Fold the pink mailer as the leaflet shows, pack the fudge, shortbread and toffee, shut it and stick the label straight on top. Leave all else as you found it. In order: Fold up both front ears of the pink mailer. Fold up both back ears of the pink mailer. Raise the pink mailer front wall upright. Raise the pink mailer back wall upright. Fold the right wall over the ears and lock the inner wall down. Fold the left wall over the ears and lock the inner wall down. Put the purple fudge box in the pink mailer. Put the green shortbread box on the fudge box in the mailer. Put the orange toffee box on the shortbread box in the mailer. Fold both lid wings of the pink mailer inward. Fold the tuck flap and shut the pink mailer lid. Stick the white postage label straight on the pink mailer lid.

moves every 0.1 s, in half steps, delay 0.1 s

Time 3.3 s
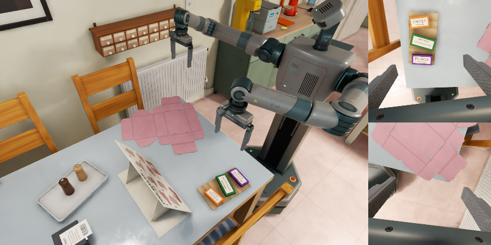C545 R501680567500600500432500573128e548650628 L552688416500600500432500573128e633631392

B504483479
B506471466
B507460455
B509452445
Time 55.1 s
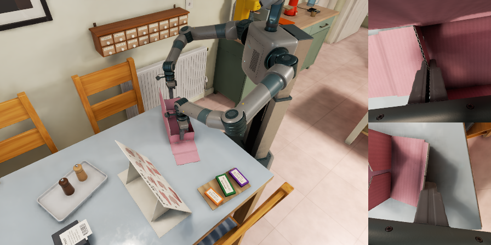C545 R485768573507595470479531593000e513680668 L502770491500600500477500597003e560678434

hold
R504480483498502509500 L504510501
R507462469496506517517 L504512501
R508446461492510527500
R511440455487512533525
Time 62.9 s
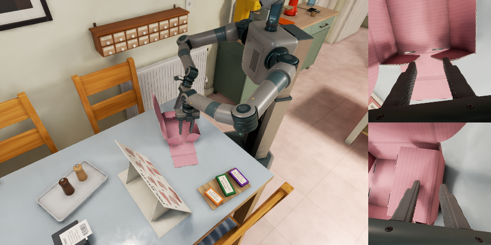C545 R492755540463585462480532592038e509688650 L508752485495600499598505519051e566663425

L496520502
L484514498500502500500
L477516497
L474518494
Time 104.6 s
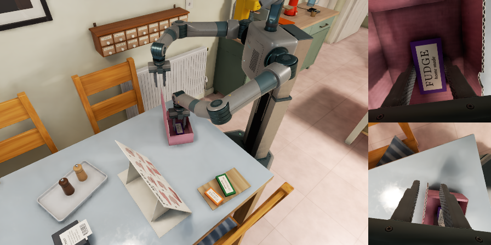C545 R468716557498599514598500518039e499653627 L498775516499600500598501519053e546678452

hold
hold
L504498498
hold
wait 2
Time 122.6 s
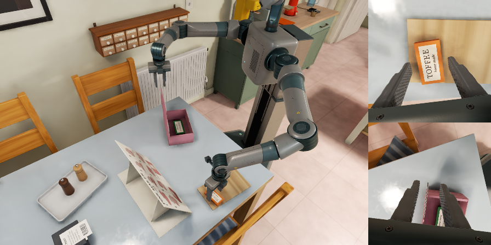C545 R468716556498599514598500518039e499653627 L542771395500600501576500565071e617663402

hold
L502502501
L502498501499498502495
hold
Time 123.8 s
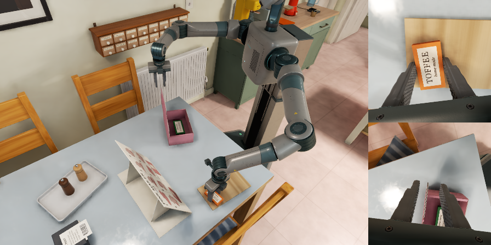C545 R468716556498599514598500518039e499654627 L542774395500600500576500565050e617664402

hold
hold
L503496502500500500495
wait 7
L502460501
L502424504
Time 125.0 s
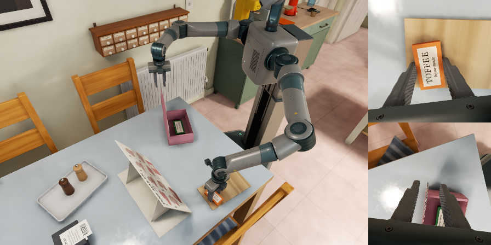C545 R468716556498599514598500518039e499654627 L543774395500600501576500565049e617664402

L498402512499502502500
L493404528
L483426553498506499500
L473446578498510499500e475486503
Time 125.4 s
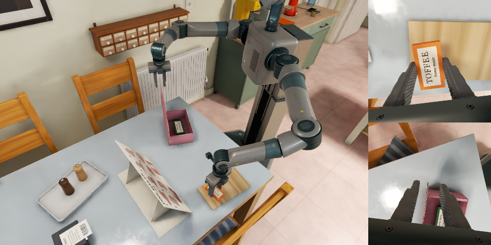C545 R468716556498599514598500518039e499654627 L542759397499600500576501565049e622659401

L463468604501514498500e454494507
L458480617501514498500e441498509
L456486626500516500500e434500512
L455488630500516500500
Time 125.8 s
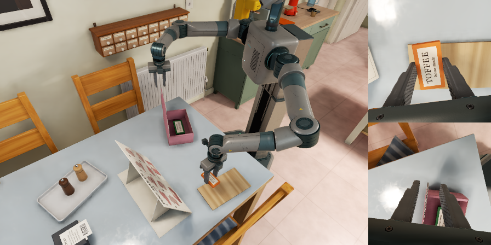C545 R468716556498599514598500518039e499653627 L535754414500600500581500559049e614658402

L456488632500516500500
L455488630502516501500
L455488630502516501500
L456488629500516500500e407506533
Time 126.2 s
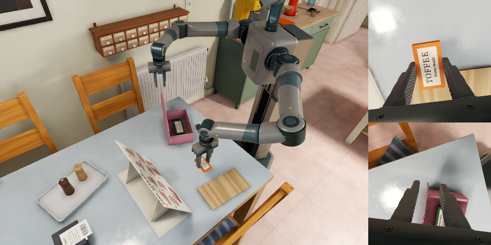C545 R468716556498599514598500518039e499653627 L527752436500600500586501551049e601659406

L455488630500516500500e399500540
L453488629500516500500
L455490630500516500500
L456490629500516500500
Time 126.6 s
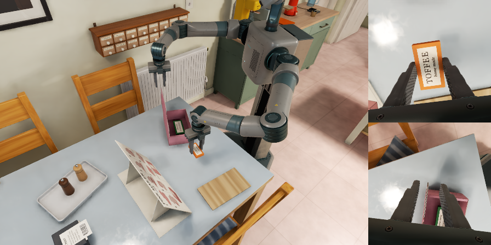C545 R468716556498599514598500518039e499653627 L519751457500600499591501542049e585659413

L456490629502516501500e399506562
L455488630502516501500e399504568
L455488630502516501500e399500575
L455488630500516500500
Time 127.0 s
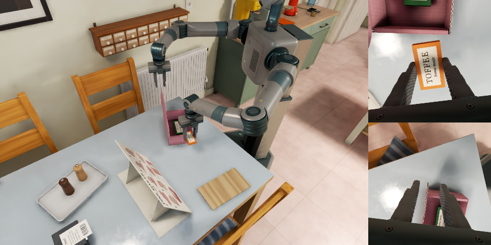C545 R468716556498599514598500518039e499654627 L511750479500600500594500534049e568660423

L456488629500516500500
L456488629502516501500
L456490626502516501500
L458496620502514501500
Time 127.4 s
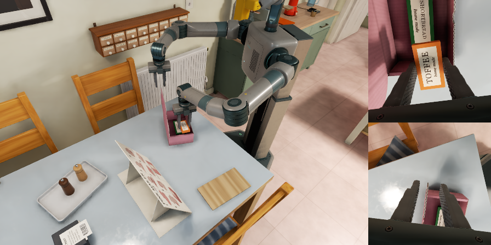C545 R468716557498599514598500518039e499654627 L503748501500600500597500525049e553661438

L469516590500510500500
L483542556500506500500e466526552
L494564523
L499574507
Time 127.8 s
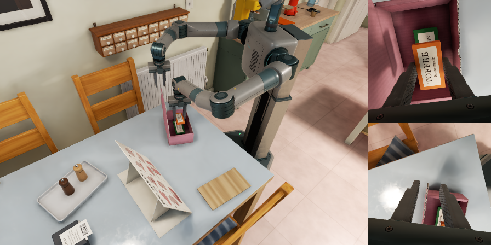C545 R467716557498599514598500518039e499653627 L498752515500600500598500519049e546665448

L502568501
L502556501
L500542500
L502534501
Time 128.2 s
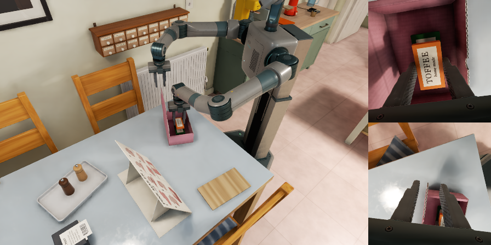C545 R468716557498599514598500518039e499653627 L498763516500600500598500519049e546671450

L503520500
L503510500
hold
hold
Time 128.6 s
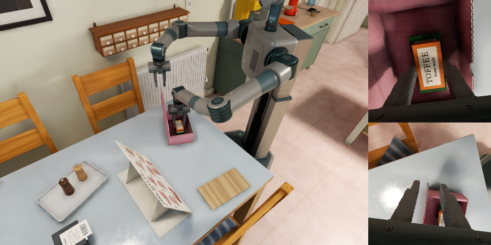C545 R468716557498599514598500518039e499653627 L498767516500600500598500519049e546673450

L503500500499500502513
hold
hold
L502498501500500500500
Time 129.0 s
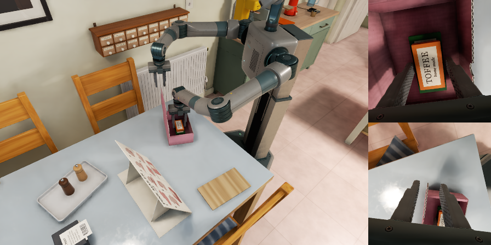C545 R468716557498599514598500518039e499653627 L498767515500600500598500519062e546673450

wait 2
L502490501
L502452501
L501410498e498446486
L502382494502500501500e501430480
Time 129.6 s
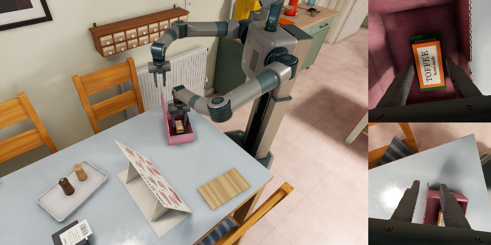C545 R467716557498599514598500518039e499653627 L498761516499600500598501519062e546669449

L504378483503500500494
L503392454509500502500
L500408423514500501490
L500422400519500502500
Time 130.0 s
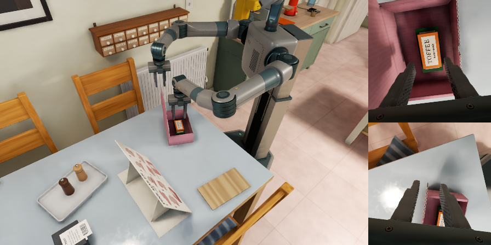C545 R468716557498599514598500518039e499653627 L498742509498600504598501519052e551659440

L501426393520500503496
L501426393520500503500
Re501502496 L501426393520500503495e579476427
L500426395520500503500
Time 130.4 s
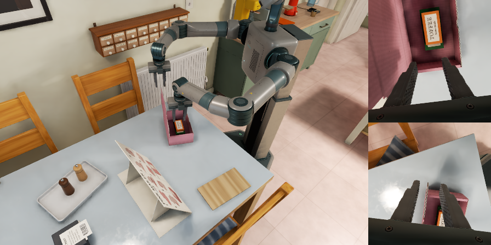C545 R468716556498599514598500518039e499653627 L497730491496599516598500519043e565655426

R502500497 L497428395520500503497
R504504470 L489436399517500504500
R504512444500498500500 L475448403513500503500
R503534448 L449474416509500502500
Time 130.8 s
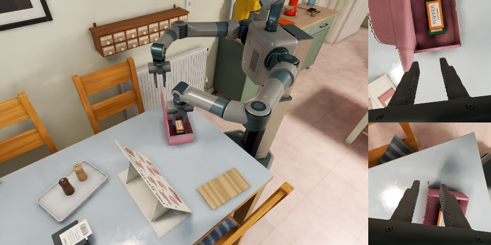C545 R468717552498599514598499518039e499654623 L496719473494596527598501519040e576652417

R500556474 L428500433e462504526
R499572502 L433532465
R499572514 L455554495
R503550512 L480570515
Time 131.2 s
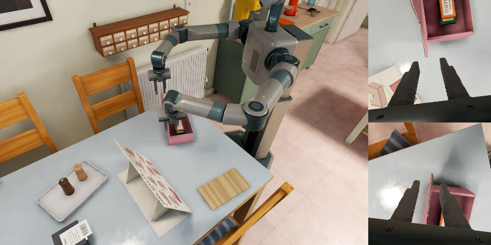C545 R467728549498599514598499518039e500660620 L485722464495595529598500519040e571654421

R503524505 L494576521
L498576524
L498574524
L498552519
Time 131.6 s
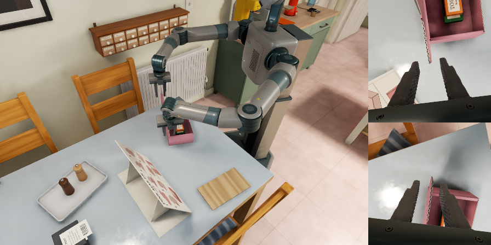C545 R468731550498599514598500519039e500661620 L484736468494596529598500519040e569661423

L498526512
hold
L502498504
hold
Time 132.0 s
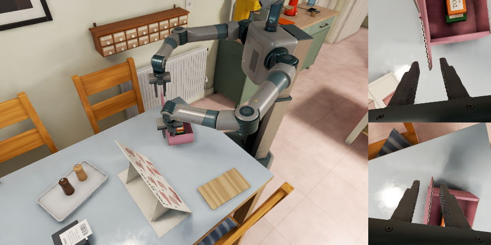C545 R468731550498599514598499519039e500661620 L483739469494596529598500519040e568663424

hold
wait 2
R503498505
hold
hold
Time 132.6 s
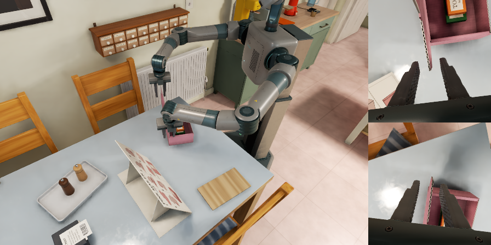C545 R468731550498599514598500518039e500661621 L483739469494596529598500519040e568663424

hold
R502498501
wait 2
R509496502500500500461 L507498503500500500460e495496503
R514496501 L511500506
hold
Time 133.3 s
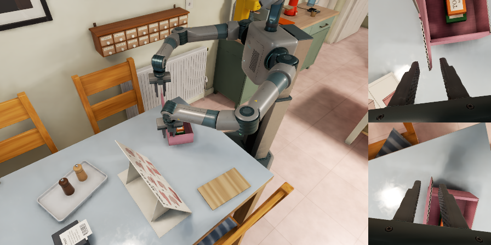C545 R468731550498599514598499518005e500661621 L484739469494596529598500519017e569662423

R509496502500502500500 L507500503500498500500
R512496502500516500500 L511500506500484500500
R517496501500532500500 L519500508500470500500
R522498502500542500500 L524500512500458500500
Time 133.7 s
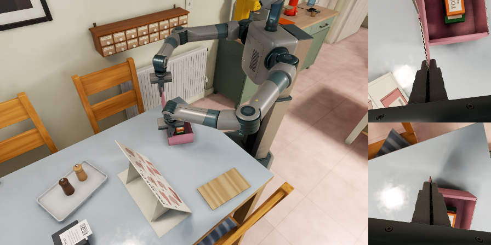C545 R470731550498599514599500514002e500661621 L485739469493596529597500523002e571662422

R523498500500546500500 L527500514500454500500
R524498499500548500500 L526500516500452500500
R522496497500550500500 L526500518500452500500
R522496495498550499500 L525500520500452500500e517496488
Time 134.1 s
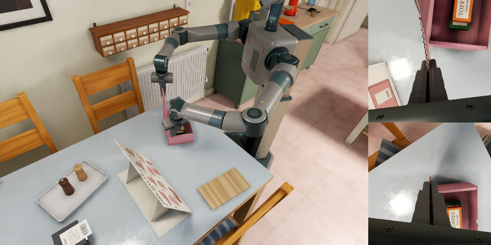C545 R473731550501599514599500487002e500663622 L489739471485596525587501549002e576662418

R522496495500550497500 L524500522500452500500e512492492
R522496492500550497500 L521500522501452498500
R522496492500550500500 L520500523501452498500
R522498489500550500500 L520500523500452500500
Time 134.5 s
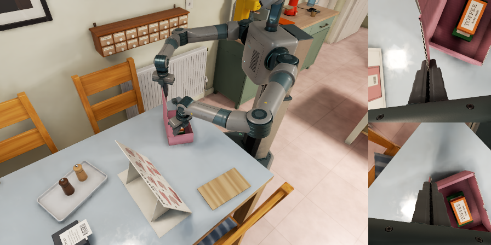C545 R477731549506599513591500460002e500664621 L493739474479596520570500572002e579660416

R522498489500548500500 L518500525500452500500
R520496488500548497500 L517500527500452500500
R520496488500548497500 L514500527500454500500
R518496487500550497500 L513500528500454500500
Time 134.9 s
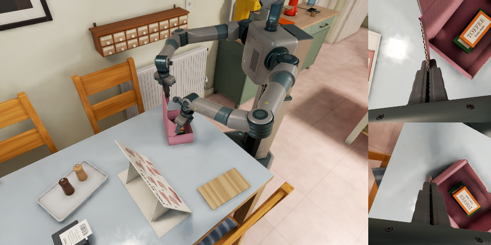C545 R480731547508599511576500436002e500665621 L496739477473595513547500588002e579661416

R517496485501550498500 L512500530500454500500e475502516
R514496486501548498500 L509500530501452498500
R514498486498548499500 L506500531501452498500
R512498484498548499500 L506500531500452500500
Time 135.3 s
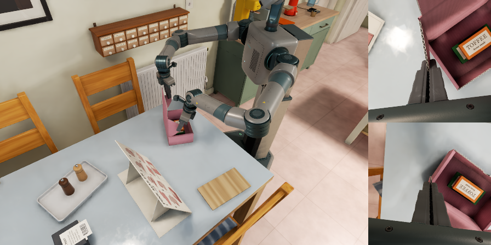C545 R482731544511599508555501416002e500667620 L497739482471595506520500598002e575661418

R512498484499548502500 L505502532499452502500
R514498483499548502500 L503502531500454503500
R514500483498546506500 L505504529501454506500
R518504487496542512500 L507510526500460513500
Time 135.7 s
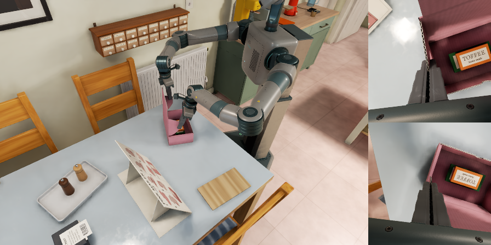C545 R484731541512599504529500404002e501668620 L498739486469595497492500600002e570663422

R525508492494534521500 L511516524498466522500
R532516498491522531500 L516524518497478533500
R536520503490512538500 L521528512494488539500e516550500
R538524507492502542500 L523532506492500542500e529552490
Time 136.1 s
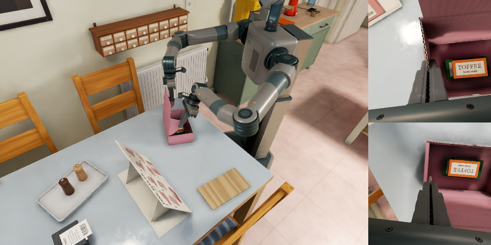C545 R488733540498600499511499401002e501670626 L499742490457590489473499596002e570670423

R537526512493494543500 L522534502489508542500
R534530512496488543500 L521536499486512543500
R530530514498486542500 L518534497486514540500
R521520509499490527500 L515524497489510527500
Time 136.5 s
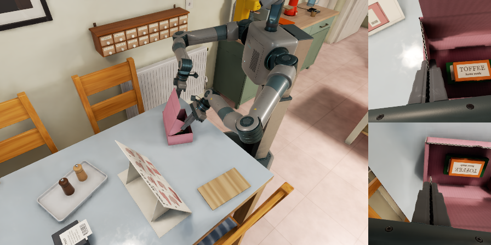C545 R493738541472596495515499401002e502673629 L503747490435575487478498597002e577680421

R512508504499494514500
hold
hold
L502502501
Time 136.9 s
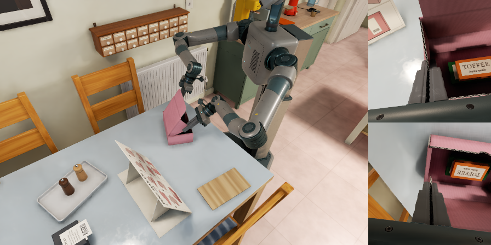C545 R495740542463593493518500402002e502675630 L504749489428568486481499598002e579683421

hold
hold
R502496501501500498514
R499494502501500496500
hold
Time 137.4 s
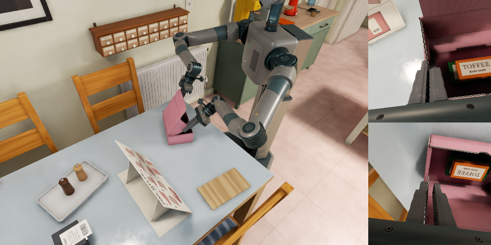C545 R495740542464593493518500402016e502674629 L504750489428568486481500598002e579683421

R500492503
R515462504500496500500
R529430505501492498500
R536416506502480497500
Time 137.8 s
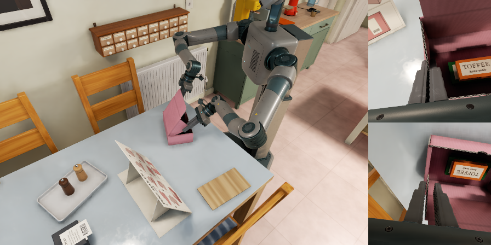C545 R497735542465593493520500402016e501671630 L504750489428568486481500598002e579683421

R538424507505468494503
R533436506505458494500
R533442506506456492500
R532442505506454492500e497454520
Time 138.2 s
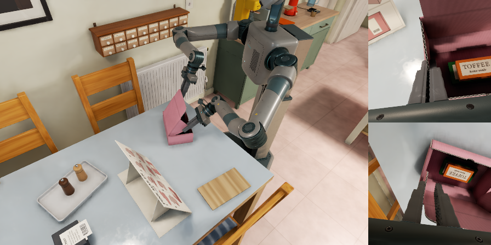C545 R502723543470595489540502408019e500663632 L504750489428568486481500598002e579683421

R533442503506456492500e497452513
R532442502506456492500
R530444501505456491504
R519450489505456491500
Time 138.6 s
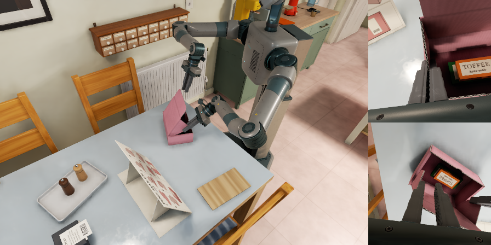C545 R508714543478596485563503422019e500655634 L504750489428568486481500598002e579684421

R506458477505454491511
R491468457506454492500
R478476444505456494507
R468480434505456494500
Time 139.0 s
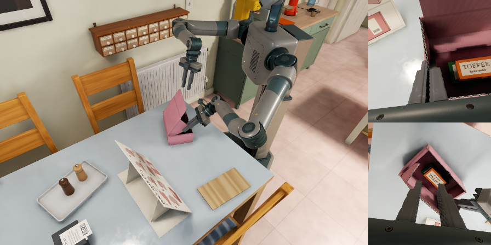C545 R507708537487598484581502442037e500652630 L504750489428568486481500598002e579684421

R465482428505456494507
R462484426505456494500
R462484426503456493506
R461484428503454493500
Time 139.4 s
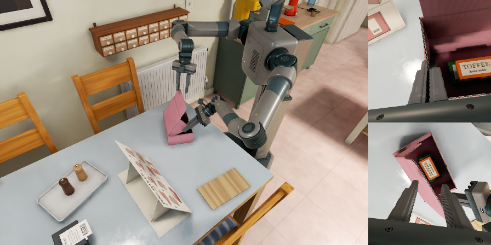C545 R500705525495599485593499465050e500650619 L504750489428568486481500598002e579684421

R462484429505454494507
R462484429504454495500
R464488430504456495503
R467502443504458495500
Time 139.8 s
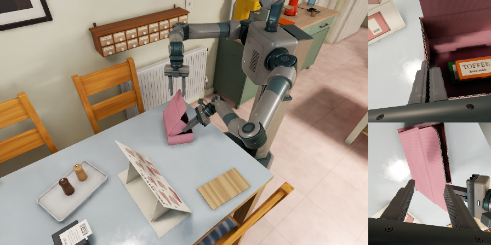C545 R494703512504599488599495491060e501649604 L504750489428568486481500598002e579684421

R474522459504460495500
R482548478504462495500
R488562493502466497500
R494550501501476498500
